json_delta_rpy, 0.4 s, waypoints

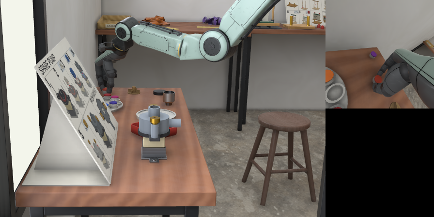R 707 -320 23, 0 1 -100, 67 -74 -1, 12, tips 19 34 149, 21 78 150, 8 52 89, -13 48 80. Base. Camera 331 1424 466, 9 -96 -28, -100 -10 2

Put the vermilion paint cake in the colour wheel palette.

{"arm": {"position": {"x": 0.1, "y": -0.1, "z": -1.6}, "rotation": {"roll": -0.1, "pitch": 0.0, "yaw": 0.0}, "grip": 0.00, "thumb": {"thumb_x": 1.0, "thumb_y": 12.0, "thumb_z": -3.1}, "index": {"index_x": 2.1, "index_y": -13.3, "index_z": -4.0}, "middle": {"middle_x": 0.0, "middle_y": -1.0, "middle_z": -4.0}, "ring": {"ring_x": 0.0, "ring_y": 0.0, "ring_z": -4.0}}, "base": {"forward": 0.2, "left": 0.0, "turn_left": 0.0}}
